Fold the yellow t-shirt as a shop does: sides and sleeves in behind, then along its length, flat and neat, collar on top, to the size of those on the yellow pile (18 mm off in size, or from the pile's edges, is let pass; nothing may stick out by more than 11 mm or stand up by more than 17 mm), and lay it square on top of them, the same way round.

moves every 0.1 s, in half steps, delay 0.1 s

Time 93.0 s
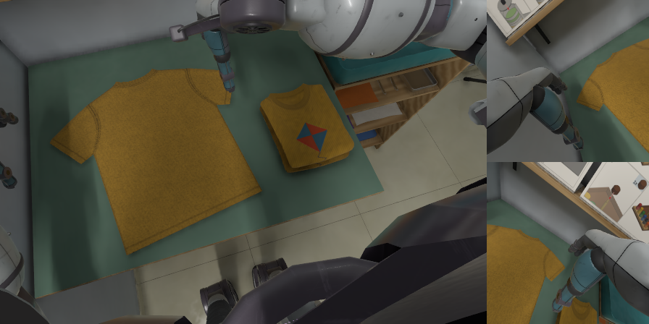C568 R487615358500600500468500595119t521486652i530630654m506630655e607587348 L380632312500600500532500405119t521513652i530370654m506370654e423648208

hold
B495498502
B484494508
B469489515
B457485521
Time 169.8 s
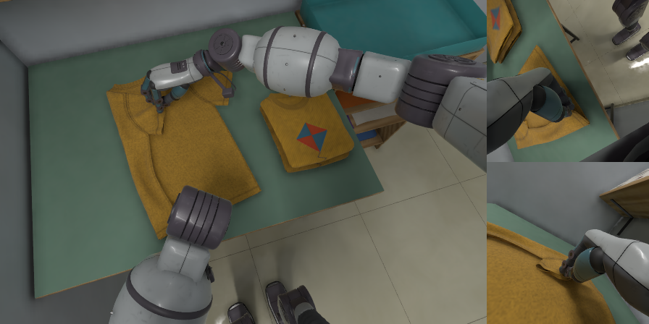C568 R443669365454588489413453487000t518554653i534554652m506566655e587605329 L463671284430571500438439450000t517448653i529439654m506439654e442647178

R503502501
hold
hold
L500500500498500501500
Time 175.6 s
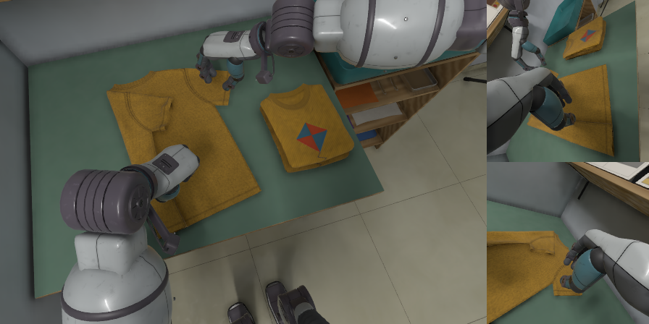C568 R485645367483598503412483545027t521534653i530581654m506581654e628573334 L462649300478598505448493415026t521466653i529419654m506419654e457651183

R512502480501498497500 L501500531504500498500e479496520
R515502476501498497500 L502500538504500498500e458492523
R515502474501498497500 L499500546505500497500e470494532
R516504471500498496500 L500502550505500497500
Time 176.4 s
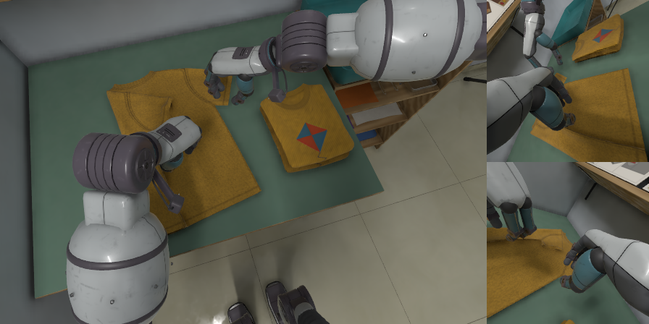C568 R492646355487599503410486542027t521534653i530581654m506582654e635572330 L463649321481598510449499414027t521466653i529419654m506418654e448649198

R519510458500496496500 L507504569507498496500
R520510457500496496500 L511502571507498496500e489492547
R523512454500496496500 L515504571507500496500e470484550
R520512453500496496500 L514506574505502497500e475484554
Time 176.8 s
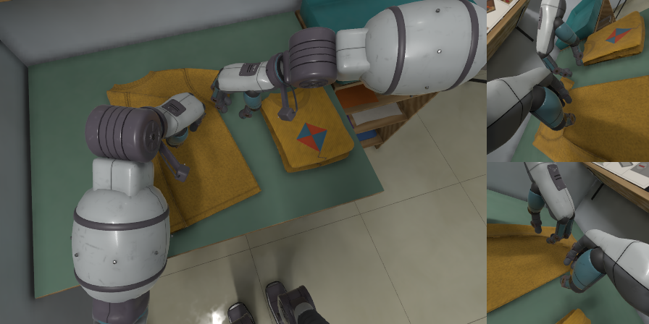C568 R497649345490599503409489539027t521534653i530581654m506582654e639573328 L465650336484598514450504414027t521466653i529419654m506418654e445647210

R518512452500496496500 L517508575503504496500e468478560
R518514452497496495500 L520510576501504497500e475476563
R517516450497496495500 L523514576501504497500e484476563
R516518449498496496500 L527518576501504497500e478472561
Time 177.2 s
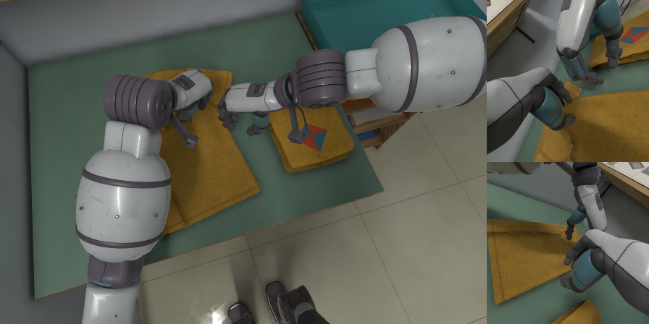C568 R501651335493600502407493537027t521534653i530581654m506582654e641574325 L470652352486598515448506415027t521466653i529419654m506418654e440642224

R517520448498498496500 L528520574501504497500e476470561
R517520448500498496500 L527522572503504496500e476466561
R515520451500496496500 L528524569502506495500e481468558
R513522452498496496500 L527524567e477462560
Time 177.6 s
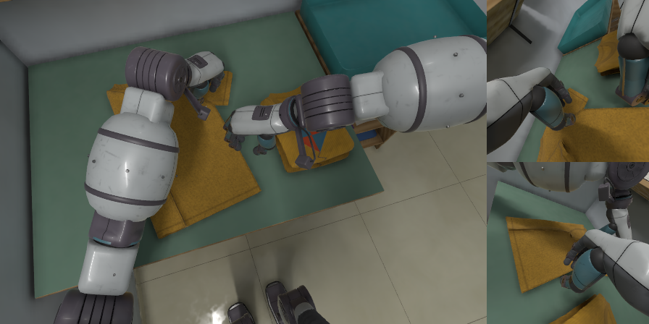C568 R504655325496600502407495535027t521534653i530581654m506582654e643577323 L475656367488598515446506416027t521466653i529419654m506418654e436636235

R513524457498498496500 L528526565501504497500e473456560
R512524459498498496500 L524524562501504497500e486462555
R511524465 L523524556501504497500e509476547
R509526470499498498500 L522526550501504497500
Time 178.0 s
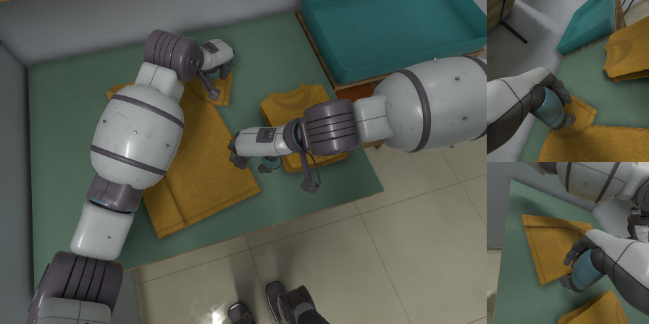C568 R507661314499600501406498533027t521534653i530581654m506582654e644581320 L482662383491598515443507418027t521466653i529419654m506418654e434626251

R507524476499498498500 L520522546497504495500
R506522481499498498500 L516520543492506493500
R504524486e496506497 L514522540488506495500
R503526489 L512524535488504495500
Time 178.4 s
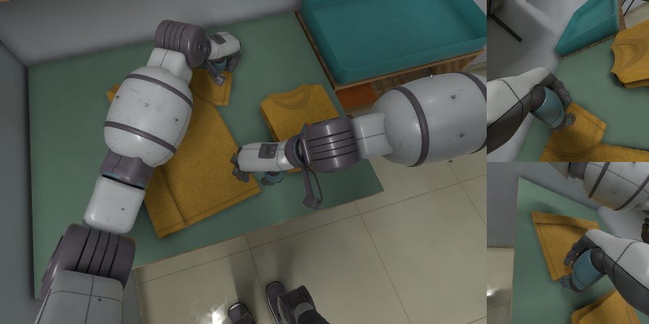C568 R509666309500600500405500532027t521534653i530581654m506582654e644583319 L486667392495599510440505420027t521466653i529419654m506418654e440621262

R502522492 L510520527490504494500
R502518492 L508516519493504495500
R500510496 L502506512496502497500
R499502498
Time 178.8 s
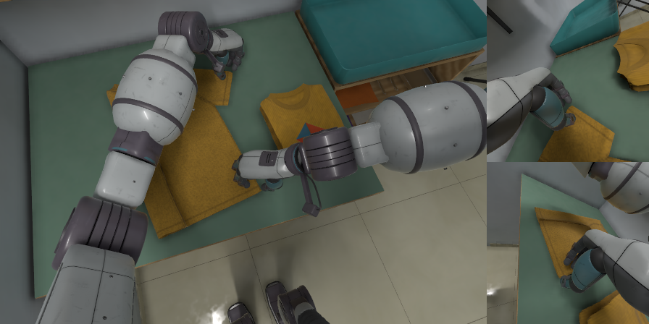C568 R509671307500600500405500532027t521534653i530581654m506582654e643585318 L488671398499600503438502422027t521466653i529419654m506418654e444617268

hold
hold
R500500500501500502500 L498502501
R500500500502500504500 L496504502
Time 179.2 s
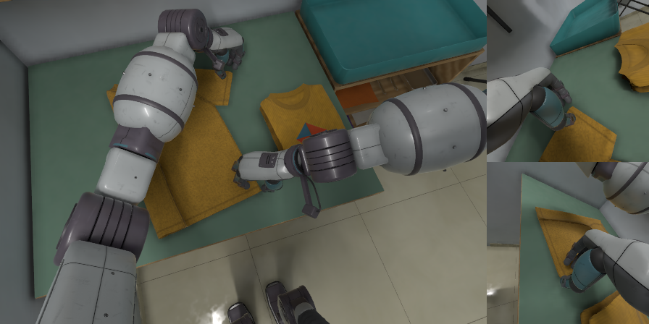C568 R509671307500600500405499532027t521534653i530581654m506582654e643585318 L488671398499600503438502422027t521466653i529419654m506418654e444617268

R500502500501500506500 L496504500501500497500
R497504499502500508500 L496504500500500496500
R499508498502500508500 L496508500498500496500
R502510499502500508500 L496508502498500496500
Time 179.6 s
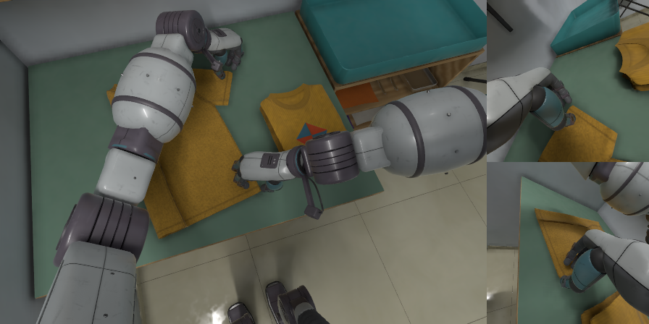C568 R508671307495600502405495532027t521534653i530581654m506582654e645586315 L487672398501600503438503422027t521466653i529419654m506418654e444617268

R502510499502500508500 L498508501
R502512499503500505500 L500510500
R500512500 L501510497
R498514501 L499506498
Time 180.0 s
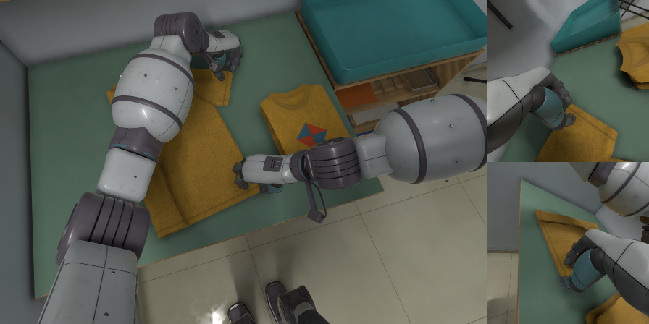C568 R509673307491599503406490532027t521534653i530581654m506582654e647587313 L487674398502600502438503422027t521466653i529419654m506418654e444617268

R498512501i500501500 L500504500
Rt501504500i500499500m500499500
Rt501507499i500497499m500498499
Rt502509498i500495499m500497499 Lt501501500
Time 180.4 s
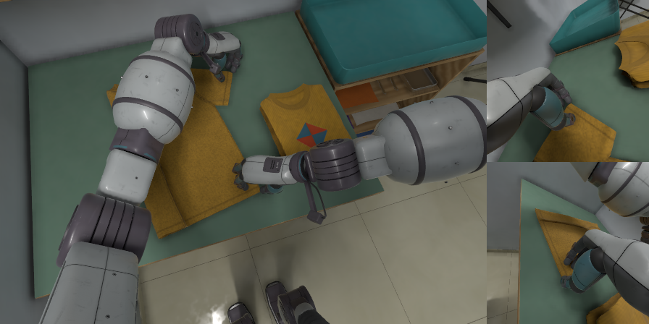C568 R508674307491600503406490531027t521534653i530582654m506582654e647587313 L487675398502600502438503422027t521465653i529419654m506418654e445617268

Rt502511498i500495499m500497499 Lt501499500m500501500
R493510504497500495500t502518495i499491498m500495499 L498504501496500505500t501496500i500504500m500504500
R489508506496500488500t503524493i499489497m501494498 L498506501490500507500
R488504507498500492500t502519494i500490497m501494498 L496504500492500506500t501496500m500505500
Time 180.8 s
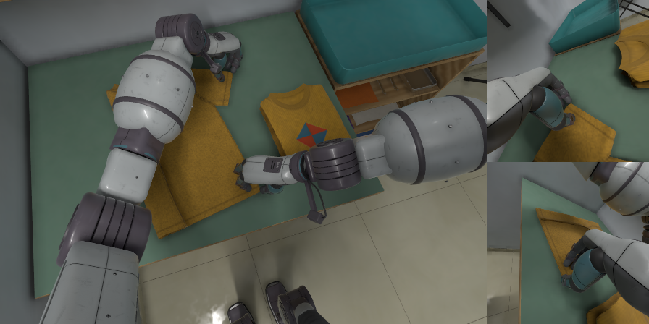C568 R509674307494600502405493531014t521542651i530575653m506578653e645587315 L487675397500600501438501422024t521464653i529419654m506419654e445617269

R495500503i500493498m500496499 L495504498t501497500i500504500m500505500
R496500502i500494498m500497500 L495504496t499497500m500505500
R496500502501500502500t501507498i500493498m500497500 L494504494t499497500i500505500m500505500
R495500503t502508498m500497500 L494504494t500496500i500506500m500505500
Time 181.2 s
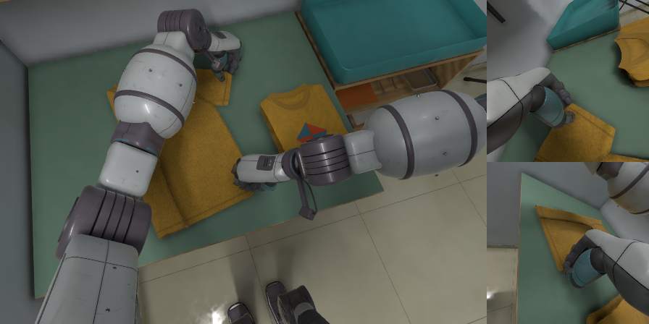C568 R507675307497600501405497531000t522555647i530569651m506571651e642588317 L486675397498600498438497422015t521460653i529423655m506426654e445616270

R495502503501500502500t502509498i500492498m500497500 L494504497t500496500i500506500m500505500
R495502503t502509497i499491497m500497500 L493506495t500496500i500507499m500505500
R496502502501500502500t502510496i499490497m500497500 Lt500496500i500509499m500505500
R496502502t502511496i499489497 L495506496t500496500i500508499m500505500
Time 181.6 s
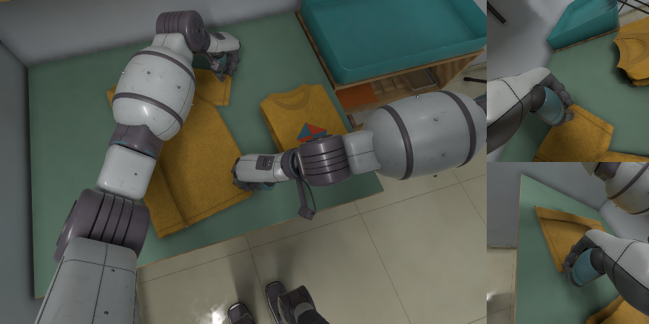C568 R506675308496600502405495531000t522556648i530569652m506567651e642589316 L486675396498600498438497422005t521455653i530427655m506432654e444616269

Rm500498500 Lt500496500i500508499m500505500
Rt502512496i500489496m500498500 Lt500496500i500508499m500505500
Rt502513495i500489495m500497499 Lt500496500i500508499
Rt502514495i500488495 Lt500495500
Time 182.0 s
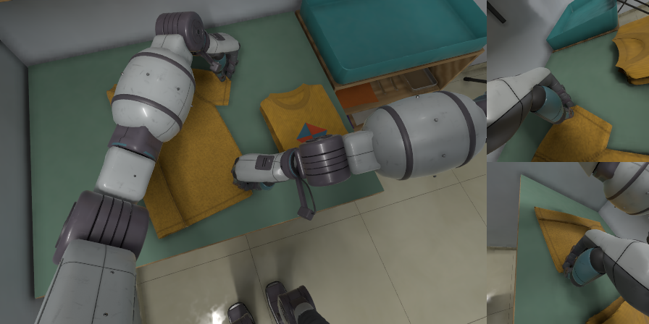C568 R506674308495600502405495531000t522555649i530568653m506566652e642589316 L485675396498600498438497422000t521452653i530432656m506437655e444617269

Lt500497499
Lt501488496i499512496m500505498
Rm500497499 Lt502478492i499518493m501508496
Lt503470488i499523490m501510494
Rt502514494i499487495 Li499522491m501509495
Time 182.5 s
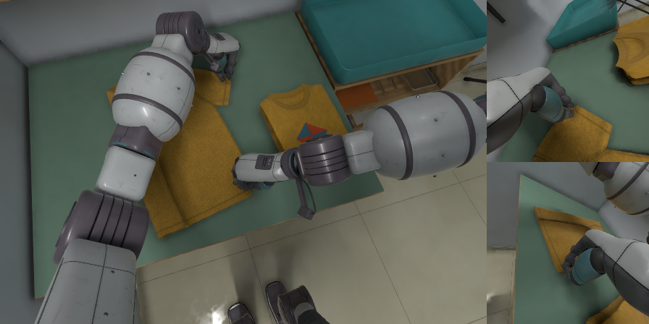C568 R506674308495600502405495531000t522556650i531568653m506565652e642589316 L485675396498600498438497422000t521452654i529434656m506440655e444616269

hold
hold
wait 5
R499500498502498499500 L495500498503500501500
R498496496503496496500 L492494498507500501500
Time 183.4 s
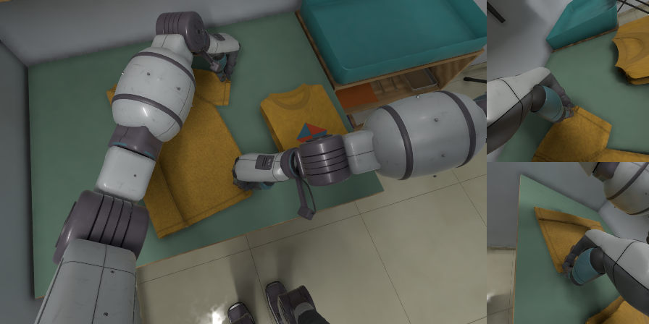C568 R506674308495600502405495531000t522556650i531567653m506565652e642589316 L485675395498600498438497422000t521452654i527435655m506440654e444617269

R495492496503494496500 L491488496509498500500
R495488496504494495500 L493482495511498499500
R495486496505492493500 L494482494512500501500
R497488495503492494500 L493482495512500501500
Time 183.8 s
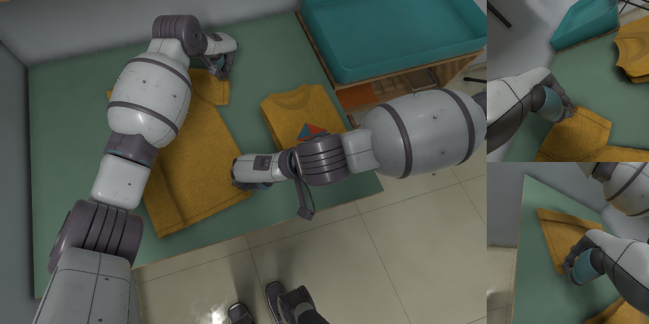C568 R505673308498600505404496528000t522556650i531568653m506565652e641588318 L484672395497600504439501421000t521452654i527435655m506441654e441619265

R496488497504492495500 L493482495510498502500
R495490496504494495500e486492516 L494486492510498502500
R497490495504494495500t500493504i499501501m500502503e486492516 L494486494509500500500
R496490497503494496500t500494504i499499501m500500503e490496510 L495488496507500501500
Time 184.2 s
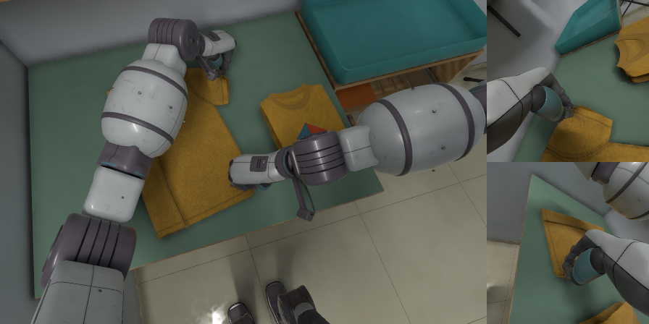C568 R504670307502600508402500522000t522556650i531568653m506565652e638586322 L482668394496599513439508421000t521452654i527435655m506441654e437622259

Rt500496503i499498501m500499502e495498503 L497492499504500500500
Rt500502501i500496500m500496500
Rt501507498i500496499m500498499
Rt501513496i500492497m500496498
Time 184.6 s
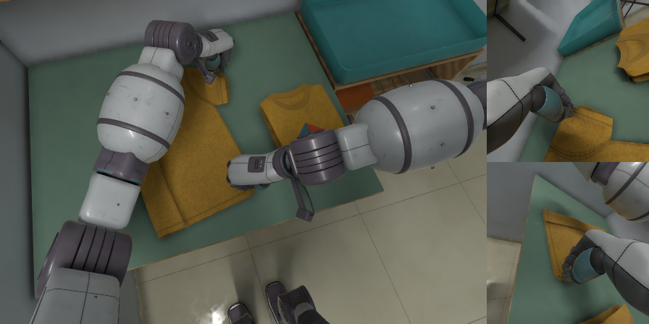C568 R504669306503600509402501520000t521551654i530567655m506563654e637586322 L481666394496599516439510421000t521452654i527435655m506441654e437623258

Rt501506498i500496498m500499499
Rt500501499i500498499m500501500
Rm500501500 L500500500
Rt501502499i500497499m500499500
Rt501503499m500499500
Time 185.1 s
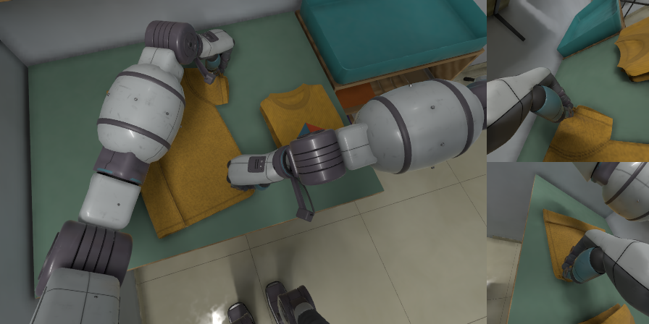C568 R504669306503600509402501520000t521552653i530567654m506564654e637586322 L481666394496599516439510421000t521452654i527435655m506441654e437623258

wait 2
Rt500499500i499501500m500504500
R501500502498500501500t500489501i500510501m500511501
R504500503496502502500t501487500i500514500m500515500
R504502503496502500500t500481500i500515500m500512499
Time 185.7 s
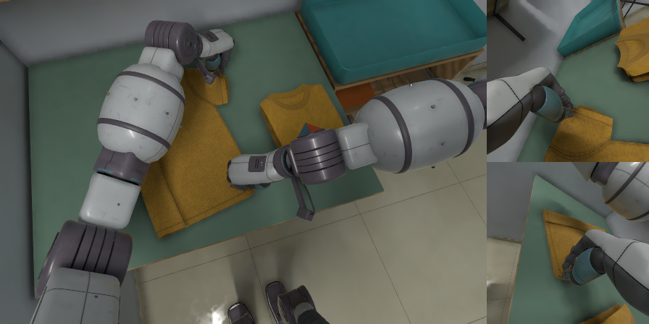C568 R504669307502600508402501520004t521547653i530572655m506570654e637586322 L481666394496599516439510421000t521452654i527435655m506441654e437623258

R504502503496502500500i500510500m500512500
R502500504495502503500
R504500503495502503500
R504502503496502500500
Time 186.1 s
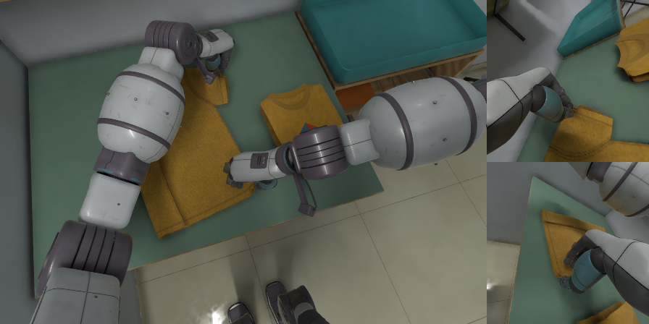C568 R505669307501600505402500521033t521531653i530585655m506584654e639585322 L481667394496599516439510421000t521452654i527435655m506441654e437623258

R504502503496502500500
R502500504496502502500
R502500504496502502500
R504502503496502502500
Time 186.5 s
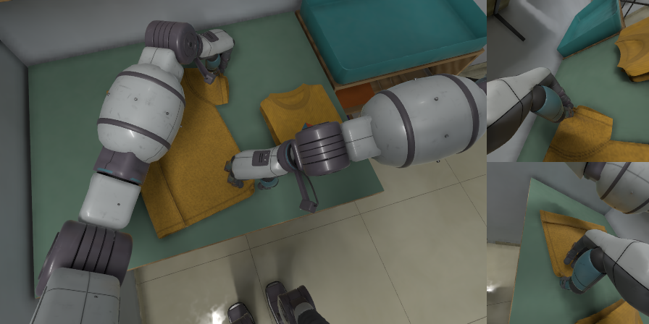C568 R506669308500600501403500523033t521531653i530585655m506585654e640584321 L481667394496599516439510421000t521452654i527435655m506441654e437623258

hold
hold
hold
R498500501500496500500
R498500501500492500500
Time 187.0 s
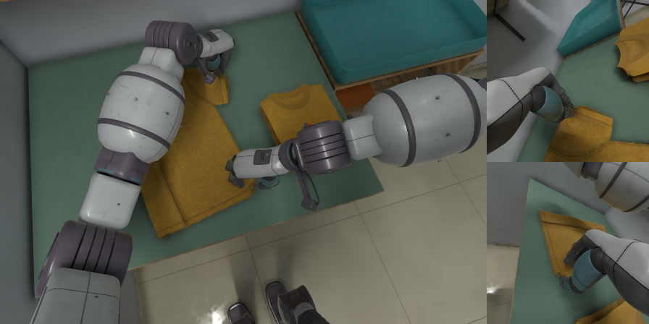C568 R506669308500600500403500523034t521531653i530585655m506585654e640583321 L481667394496599516439510421000t521452654i527435655m506441654e437623258

R499502503500490500500
R499506503498488501500
R498508501499488503500
R498508501501488502500
